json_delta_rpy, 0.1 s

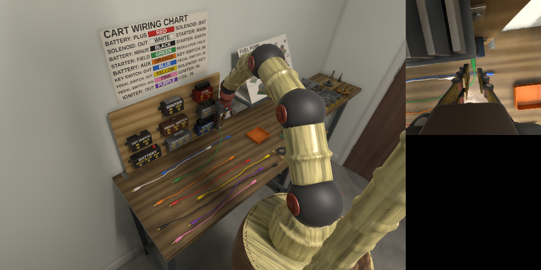R 640 -455 997, 20 -5 -98, -29 -96 -1, 20. Camera 45 434 1833, 47 -59 -65, -78 -63 1

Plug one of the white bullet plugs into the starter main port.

{"arm": {"position": {"x": -7.8, "y": 4.8, "z": 0.5}, "rotation": {"roll": 0.4, "pitch": 0.0, "yaw": -6.1}}}
